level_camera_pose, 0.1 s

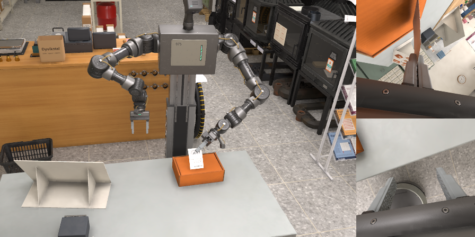R -177 1158 1736, 3 94 -34, -100 0 -9, 72. L 153 1178 1595, -69 40 -60, 13 -76 -64, 0. Base. Camera 2162, 2 52 85, 100 -4 0
R456790684503594466400500491072 L538794649431540440513424436000 B500500500

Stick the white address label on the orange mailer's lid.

L538798650431540440513425436000
